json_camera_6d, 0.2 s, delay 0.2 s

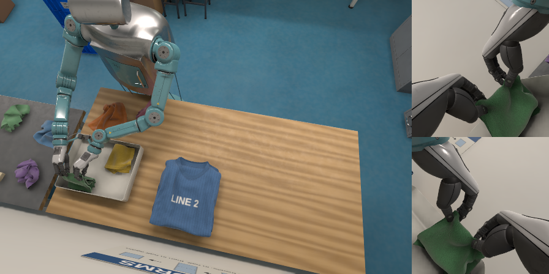R -699 178 1109, 4 88 47, 5 47 -88, 0, tips 20 44 123, 21 61 126, 4 55 124. L -618 193 1102, -28 82 50, 34 -40 85, 2, tips 13 -42 123, 22 -58 126, 4 -60 126. Base. Camera 1982, -1 -37 -93
{"right": {"position": [-0.699, 0.178, 1.109], "rotation": [0.998, -0.061, 0.021, 0.047, 0.472, -0.880], "gripper": 0.000, "thumb": [0.020, 0.044, 0.123], "index": [0.021, 0.061, 0.126], "middle": [0.004, 0.055, 0.124]}, "left": {"position": [-0.618, 0.193, 1.102], "rotation": [-0.898, -0.406, 0.169, 0.341, -0.398, 0.852], "gripper": 0.002, "thumb": [0.013, -0.042, 0.123], "index": [0.022, -0.058, 0.126], "middle": [0.004, -0.060, 0.126]}, "base": [0.000, 0.000, 0.000]}

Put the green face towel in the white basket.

{"right": {"position": [-0.695, 0.159, 1.142], "rotation": [0.998, -0.057, 0.027, 0.050, 0.451, -0.891], "gripper": 0.000, "thumb": [0.021, 0.078, 0.102], "index": [0.019, 0.031, 0.112], "middle": [0.005, 0.044, 0.118]}, "left": {"position": [-0.613, 0.174, 1.135], "rotation": [-0.896, -0.408, 0.175, 0.340, -0.379, 0.860], "gripper": 0.000, "thumb": [0.020, -0.078, 0.102], "index": [0.019, -0.030, 0.112], "middle": [0.005, -0.046, 0.118]}, "base": [0.000, 0.000, 0.000]}
